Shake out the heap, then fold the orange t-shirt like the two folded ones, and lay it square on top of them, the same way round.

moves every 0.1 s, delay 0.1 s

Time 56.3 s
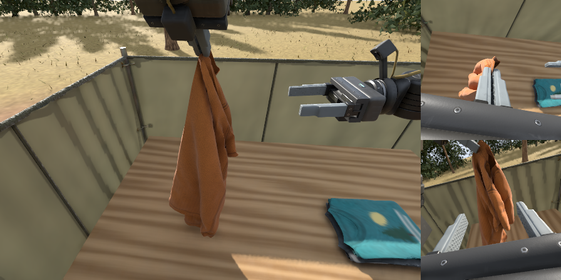C536 R544544345401509509509500600080e649557283 L499521346519570569596500473003e427477282 E499536

hold
hold
hold
hold
hold
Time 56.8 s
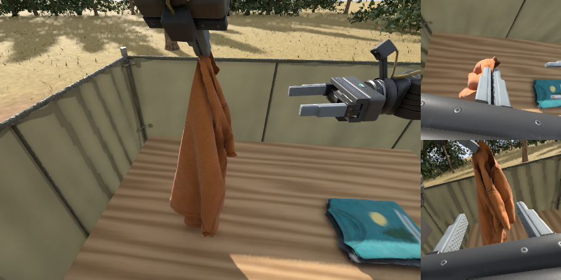C536 R544544345401509509509500600080e649557284 L499521346519570569596500473003e427477282 E499536

hold
hold
hold
hold
hold
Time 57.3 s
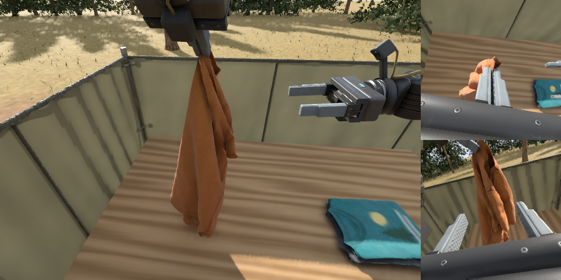C536 R544544345401509509509500600080e649557284 L499521346519570569596500473003e427477282 E499536

hold
hold
hold
hold
hold
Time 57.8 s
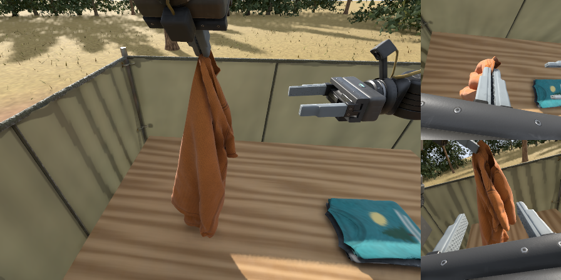C536 R544544345401509509509500600080e649557284 L499521346519570569596500473003e427477282 E499536

hold
hold
hold
hold
hold
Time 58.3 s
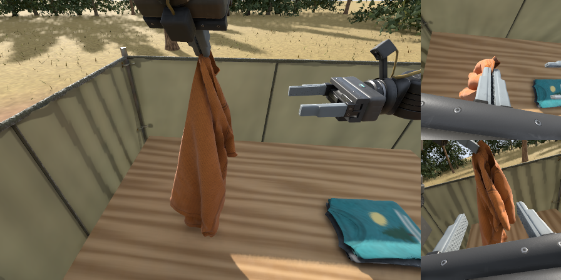C536 R544544345401509509509500600080e649557284 L499521346519570569596500473003e427477282 E499536

R489502501500500500494
R477504502500500500482
R466506503
R460507504500500500479
R459507504
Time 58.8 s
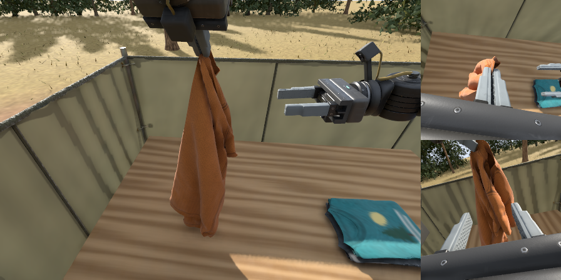C536 R534546346401509509509500600055e643558292 L499521346519570569596500473003e427477282 E499536

R462505503500500500491
R466503502
R469502502
R471502502
R473501502
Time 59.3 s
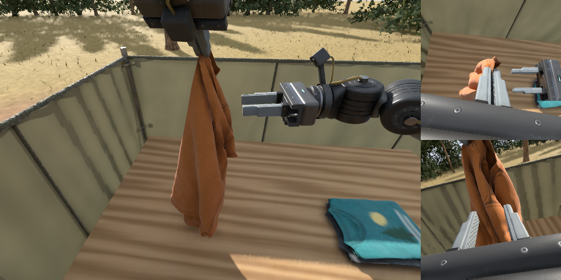C536 R516548347401509509509500600041e633559304 L499521346519570569596500473003e427477282 E499536

R477500502
R480500502
R485500501
R490500501e494496506
R495500500
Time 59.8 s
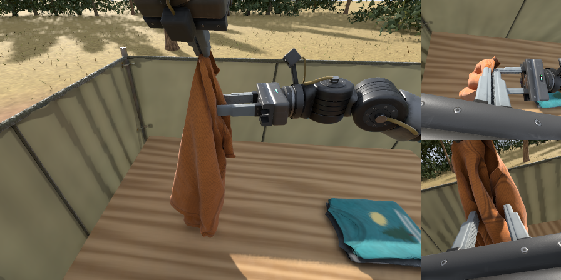C536 R505548348401509509509500600041e627559309 L499521346519570569596500473003e428477282 E499536

hold
hold
hold
hold
hold
hold
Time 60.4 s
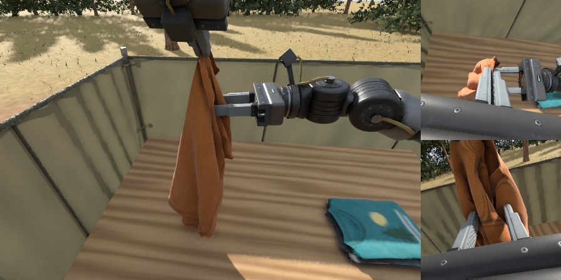C536 R504548348401509509509500600041e626559310 L499521346519570569596500473003e427477282 E499536

hold
hold
hold
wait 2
R499500500500500500490
R499500500500500500490
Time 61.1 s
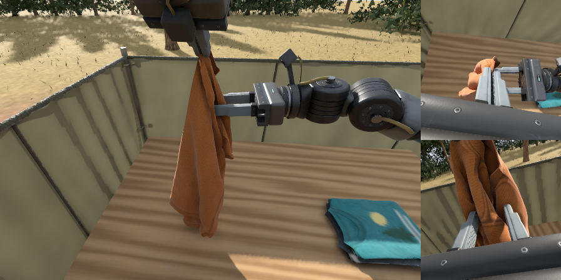C536 R504548348401509509509500600041e626559310 L499521346519570569596500473003e427477282 E499536

R500500500500500500490
R500500500500500500490
R500499500500500500490
R500499499500500500490
R500500499500500500490
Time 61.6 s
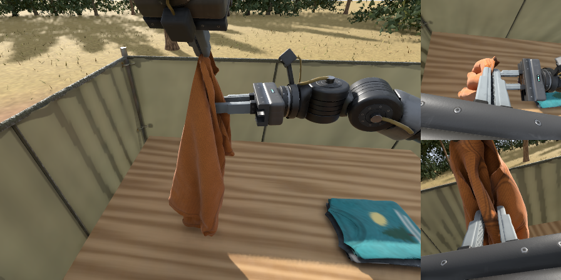C536 R504548348401509509509500600021e626559310 L499521346519570569596500473003e427477282 E499536

R500500500500500500490
hold
R500500500500500500494
R500500499500500500494
R500500499500500500494
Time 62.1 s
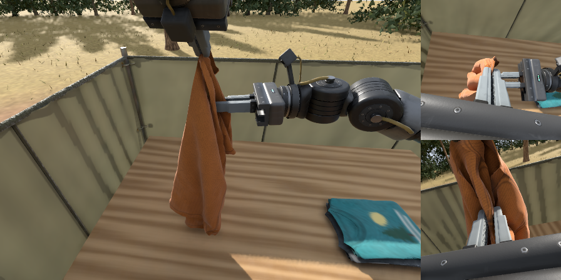C536 R504548348401509509509500600005e626559310 L499521346519570569596500473003e427477282 E499536

hold
hold
hold
hold
hold
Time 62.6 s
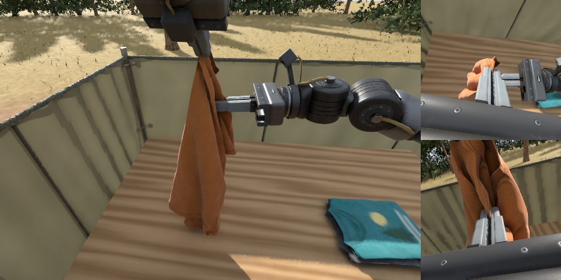C536 R504548348401509509509500600004e626559310 L499521346519570569596500473003e427477282 E499536

hold
hold
hold
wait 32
R503497500500500497500 L502500500500503499500
R507493499500500494500 L504501500500508499500
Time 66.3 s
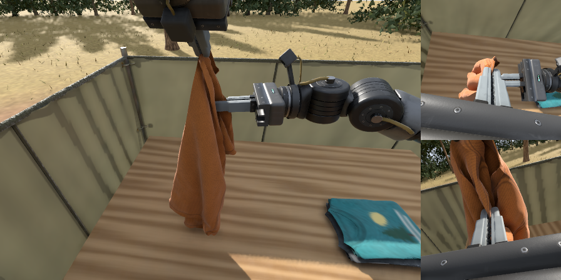C536 R504548348401509509509500600004e626558309 L499521346519570568596500473003e427477283 E499536

R511489498499501490500 L505502499501513499500
R513487497499500488500 L506503498501516498500
R514486497499500487500 L506503499501517497500
R514486497499500487500 L507503499501517498500
R514486498499500487500 L508503499501518498500e479513509
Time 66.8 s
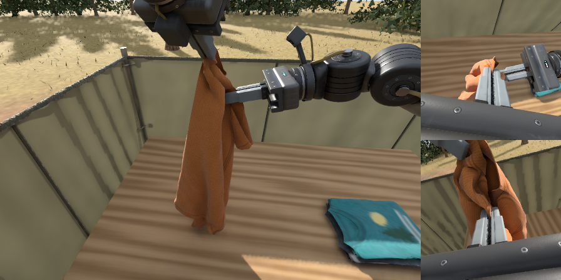C536 R511542347404527509509500600004e628543307 L502523346538569562587498450003e416483288 E499536

R515486498499500486500 L508503499501518498500
R515486497499500486500 L507502499502518497500
R514486497499500487500 L507502499502518497500
R514487498498500487500 L507503499501517498500
R515486498498500486500 L507503500501517498500
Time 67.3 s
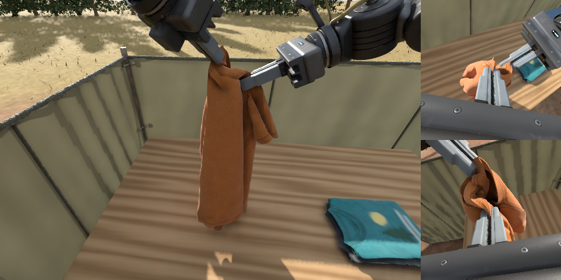C536 R518536346412547508509500600004e626530304 L506524346556566551569497427003e408489293 E499536

R515486497499500486500 L508503500501517498500
R515485497499500487500 L508503499501518498500
R514486497499500487500 L507503498502518498500
R515487497499500487500 L507503499502517497500
R515486497499500486500 L507503500501517497500
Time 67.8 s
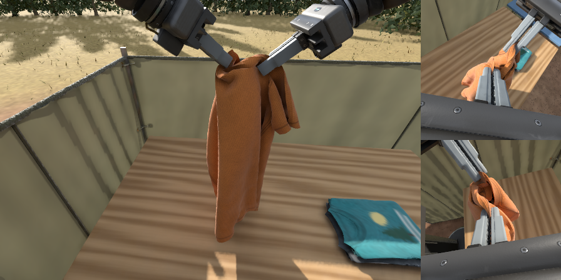C536 R527528345427568507509500600004e618509299 L510526345572562530540498408003e403499300 E499536

R514486497499500486500e476459482 L507503500501517498500
R514486497499500487500e474457477 L507503499501518498500
R515486497499500487500e470457475 L508504498501518498500
R515486497499500486500e463458474 L508504499501517498500
R514487498499500487500e459461474 L507503499502517498500
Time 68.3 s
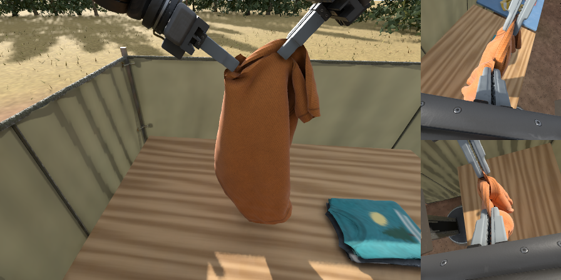C536 R534521344443582505509500600004e607492290 L514527345580559509513498401003e405504305 E499536

R512489498499500489500e463470477 L505503499501514498500
R510490498500500492500e470477482 L504502499501511499500
R506494499500500495500
L501501500500502500500
hold
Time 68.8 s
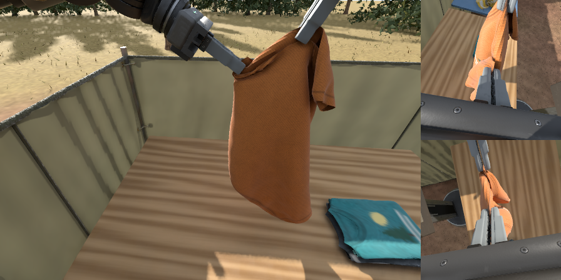C536 R539516343458591504509500600003e591478281 L517528345582557493491500400003e409508309 E499536

hold
hold
L499500499500500501537
hold
hold
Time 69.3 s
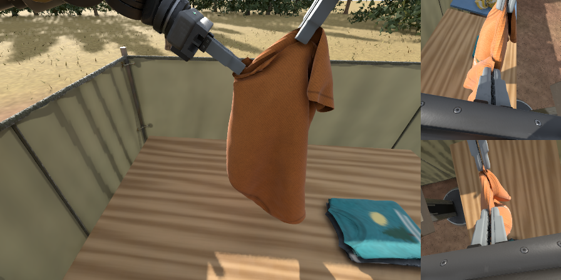C536 R539516343458591504509500600003e590478281 L517529345582557492490500400003e409508309 E499536

hold
hold
hold
hold
hold
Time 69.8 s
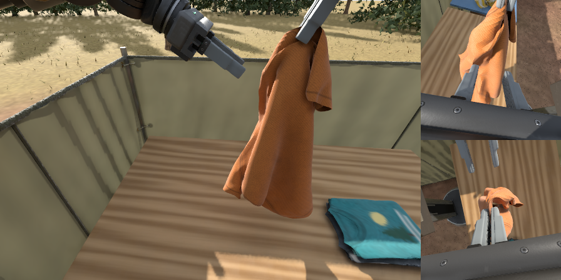C536 R539516343458591504509500600003e590478280 L517529345582557492490500400040e409507309 E499536

hold
L494504501500500499500
L487509501500500498505
L479514502500500497500
L475518502500500496508
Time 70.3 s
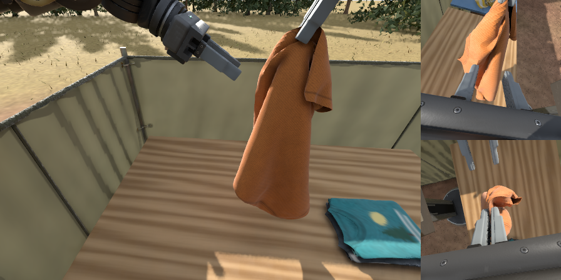C536 R539516343458591504509500600003e590478281 L514530345582556492490500400040e406509309 E499536

L473520502499500496500
L474519502499500497500
L478515502500500497500
L484512501
L491506500500500499500
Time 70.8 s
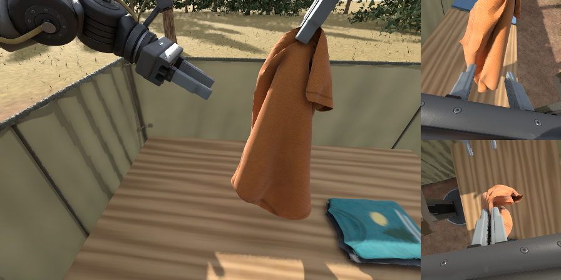C536 R539516343458591504509500600003e591478280 L501540346586550492491500400048e391520308 E499536

L497502499499501500503
L500500500
L501500500500500500500
hold
hold
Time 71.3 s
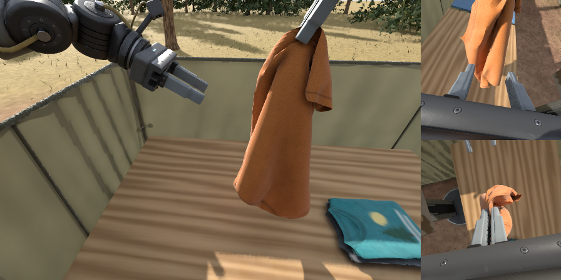C536 R539516343458591504509500600003e590478280 L499541346586550491490500400051e390521308 E499536

hold
hold
L500500500
hold
hold
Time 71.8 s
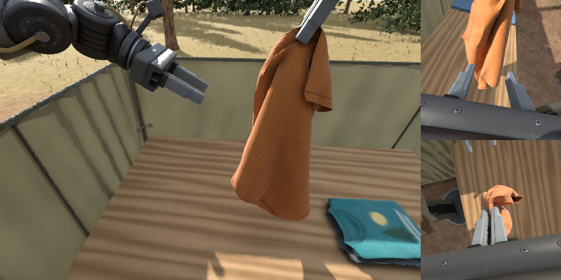C536 R539516343458591504509500600003e590478280 L499541346586550492490500400051e390521308 E499536

hold
hold
hold
hold
hold
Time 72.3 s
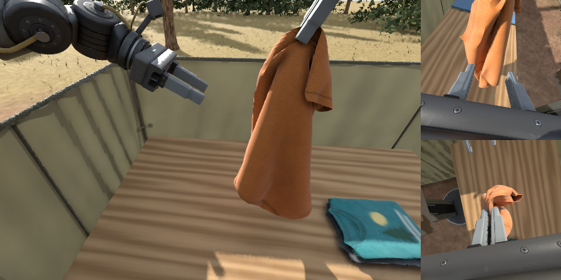C536 R539516343458591504509500600003e590478280 L499541346586550492490500400051e390521308 E499536

hold
hold
hold
hold
hold
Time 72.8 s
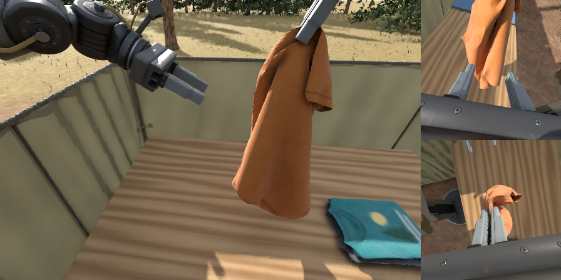C536 R539516343458591504509500600003e590478280 L499541346586550492490500400051e390521308 E499536

hold
hold
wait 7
R500497500 L500498500e499495498
R500492500e501492500 L500492500e500490498
R500485499e501486500 L500485499e500484499
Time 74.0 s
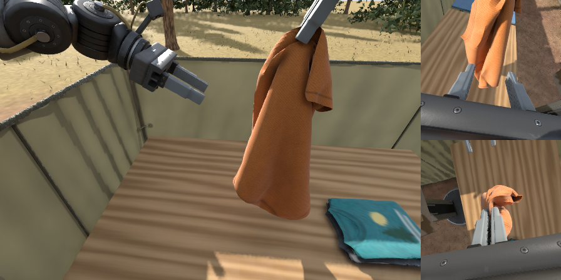C536 R539516343458591504509500600003e590477280 L499541346586550492490500400051e390520307 E499536

R500479499e500480499 L500480499e500480500
R500474499e496476498 L500475499e501477500
R500472499e495475498 L500472500e501475500
R500474500e496476499 L500474500e501476500
R500477500e499477500 L500477500e500477500
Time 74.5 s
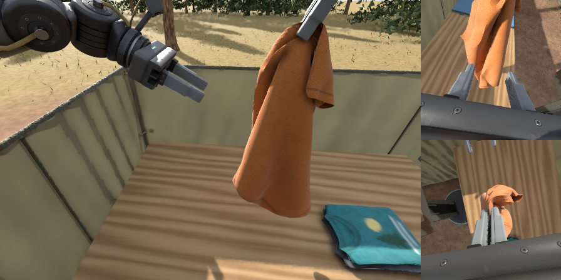C536 R539515343458591504509500600003e589476280 L499540346586550492490500400051e390518307 E499536

R500477500e499477499 L500477500e500477500
R501478500e500478499 L500477500e500478500
R500478500e500478500 L500477500e500478500
R500479500e502479501 L500479499e500478500
R500479500e501479501 L500479499e500479500
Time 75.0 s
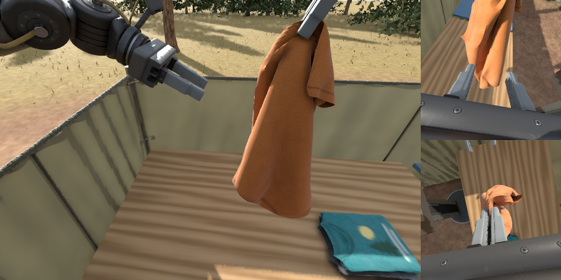C536 R539514343458591504509500600003e589476280 L499539347586550492490500400051e390518307 E499536

R500479500e501479500 L500479500e500479500
R500477500e499478500 L500478500e500478500
R500478499e501479500 L500479500e500479500
R500482499e505481502 L500482499e499480501
R500488499e508486503 L500488500e499485501
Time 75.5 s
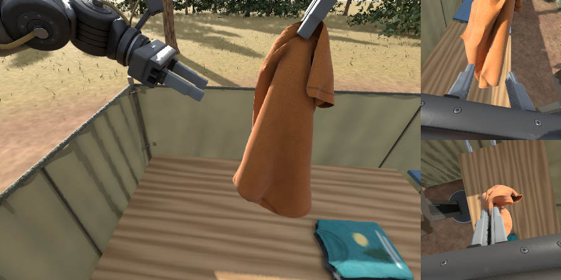C536 R539515343458591504509500600003e589477280 L499540346586550492490500400051e390520307 E499536

hold
hold
hold
hold
hold
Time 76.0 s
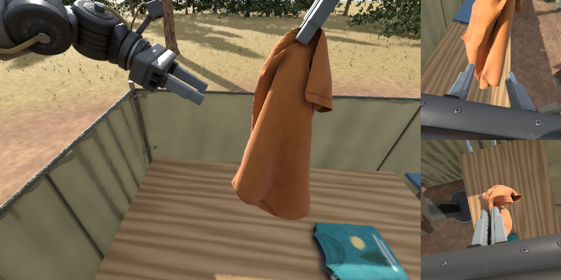C536 R539516343458591504509500600003e591478280 L499541347586550492490500400051e390520307 E499536

hold
hold
hold
R501499500502497499500 L500502500500500499500
R502499499503494498500 L500504500
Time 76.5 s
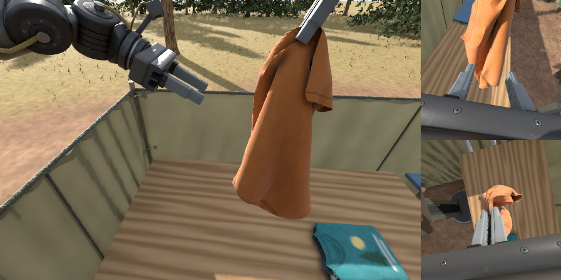C536 R539516343458591504509500600003e590478280 L499541347586550492490500400051e390521308 E499536

R502498497505490497500 L499507501500500498500
R503498497506487497500 L498508501500500497500
R504499497507486496500 L499509502500500496500
R504499497507486496500 L499509502499500496500
R504498497507486496500 L499509502499500497500
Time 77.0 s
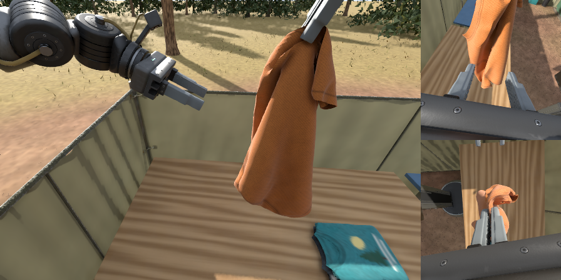C536 R541516342463593505488490599003e589475276 L499545347589545492490500400051e388526309 E499536

R505498497507487496500 L499509501500500497500
R504498496506487496500 L500509501500500497500
R504498496506486496500 L499510502500500497500
R504498497507486496500 L499509502500500497500
R504499498507486496500 L499510502500500497500
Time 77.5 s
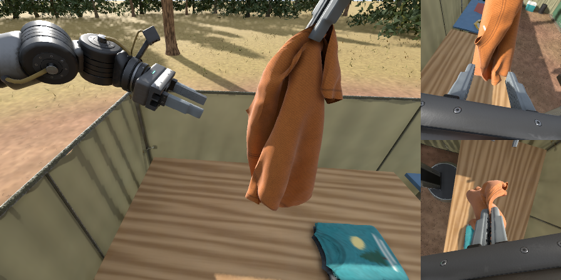C536 R543515340468594507463480591003e587472271 L498550348591541491490500400051e386532310 E499536

R504499497507486497500 L500509502499500496500
R504499497507486497500 L500509502499500496500
R505498497507487496500 L499509501500500497500
R505498497507487496500 L499510501500500497500
R504498497506486496500 L498509502500500497500
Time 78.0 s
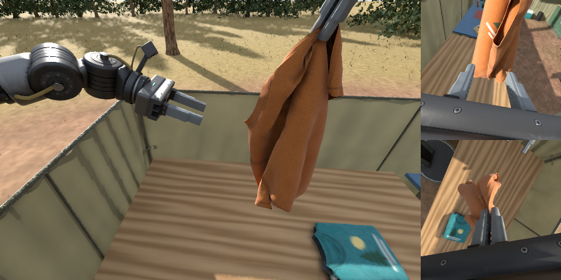C536 R545515339472595512441473576003e588470265 L498555349593535491490500400051e384538310 E499536

R504498497506486496500 L499510502500499497500
R504499497507486496500 L499509502500499497500
R504499497507486496500 L499510502499500497500
R505498497507487496500 L500509502499500497500
R504498497507487497500 L500509501500500497500
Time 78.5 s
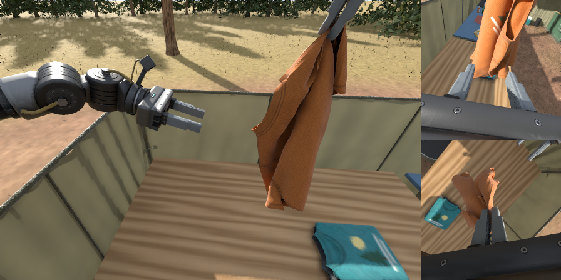C536 R547514337475595516423470557003e588469261 L498560350595530491491500400051e383543310 E499536

R503498497506488497500e505500495 L499507501500500497500
R503499498504491498500 L499506501500500498500
hold
L500501501500500499500
R500500499500500499500
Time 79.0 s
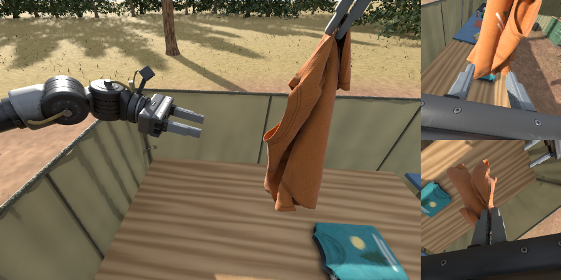C536 R549513336475595520414469540003e590469259 L497563351596526491491500400051e382547311 E499536

R500499499
hold
hold
hold
hold
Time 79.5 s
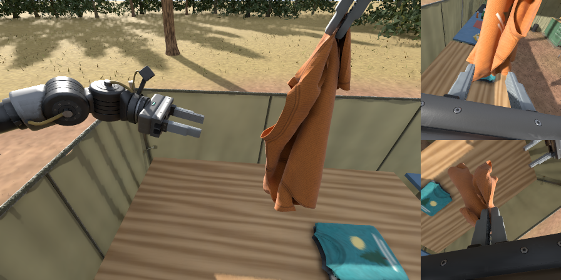C536 R549513336476595520413470540003e589469259 L497563351596526491491500400051e382548311 E499536

hold
hold
hold
hold
hold
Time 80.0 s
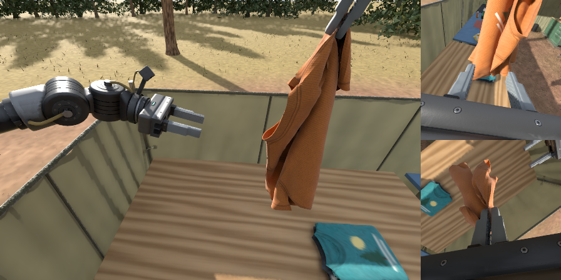C536 R549513336476595520413470540003e589469258 L497563351596526491491500400051e382548311 E499536

hold
hold
hold
hold
hold
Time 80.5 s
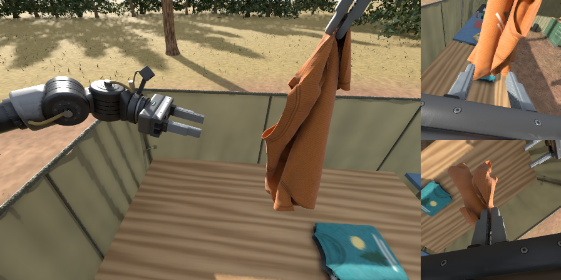C536 R549513336476595520413470540003e589469258 L497563351596526491491500400051e382548311 E499536

hold
hold
hold
L504505491500497500500
L508510481500493499497
L512514472500489499500
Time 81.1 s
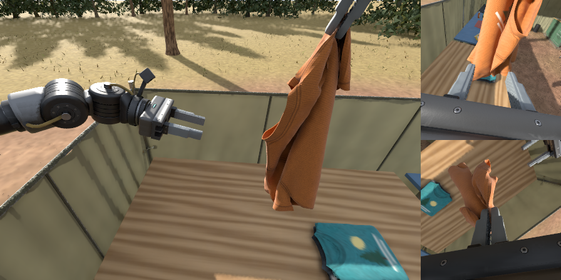C536 R549513336476595520413470540003e589469258 L499566348597525496495500400051e380549309 E499536

L515516469501487499500e491509494
L517517470501486498500e495509497
Re501501501 L518517474501485498500e502512502
L519516480500485498500e510513508
L520514483500485498500e516514513
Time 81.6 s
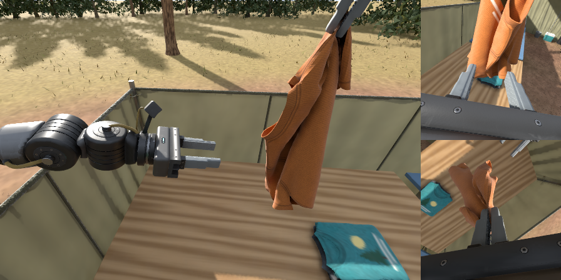C536 R549513336476595520413470540003e590469259 L508574334595522521521501402048e379555310 E499536

L520514486500485498500
L521511489501485498497
L521509492501485499497
L521507493501485499500
L522505495501485498500
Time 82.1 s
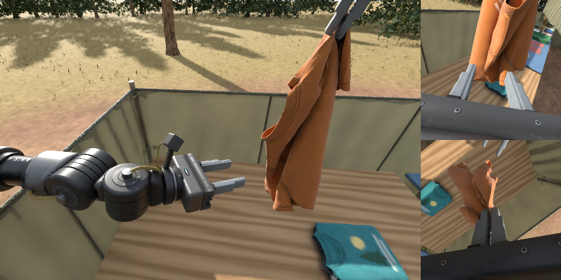C536 R549513336476595520413470540003e590469259 L517579329588520543543501410045e391562317 E499536

L522504497500485498500
R500500500 L522502500500489499500
L523501504501493499500e535502512
L524500512e527499508
L524499519500499500497e521497506
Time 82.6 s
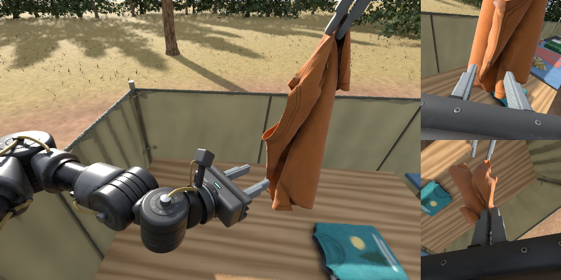C536 R549513336476595520413470540003e589469259 L530581330579517559560500420045e415567326 E499536

L520499520e515496504
L516500516
L508500509
hold
hold
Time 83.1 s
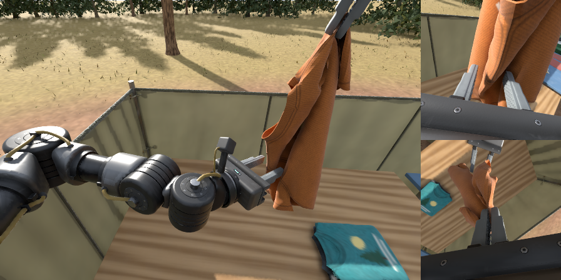C536 R549513336476595520413470540003e589469259 L537580336579517559560500420042e420566327 E499536

L499500499
hold
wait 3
L500500500
hold
hold
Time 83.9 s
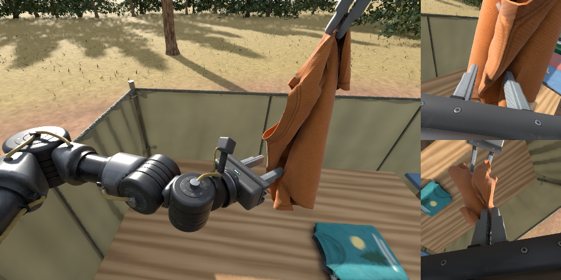C536 R549513336476595520413470540003e589469259 L537581336579517559560500420042e420566327 E499536

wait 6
L500500500500500500460
L500500500500500500460
L500500500500500500460
L500500499500500500472
hold
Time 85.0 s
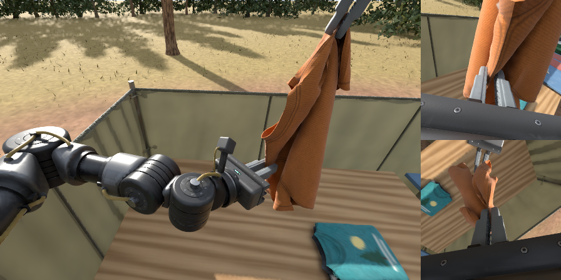C536 R549513336476595520413470540003e589469259 L537581336579517559560500420003e420566327 E499536

hold
hold
hold
hold
hold
R500502500499503501500 L495495501500502503500
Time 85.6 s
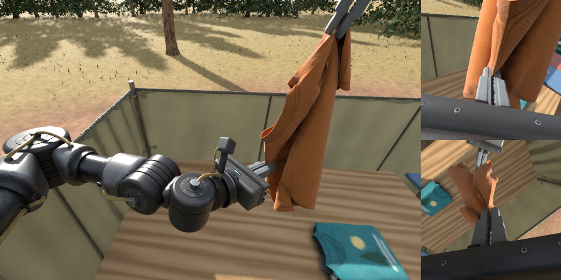C536 R549513336476595520413470540003e589469259 L537581336579517559560500420002e420566327 E499536

R500504500498507502500 L488490502499504506500
R500506500497510503500 L481484503498505510500
R499507500497512504500 L477482503498506512500
R500507501496514504500e513507512 L475480504498506514500
R500508500496514504500e513508515 L474480504498506514500
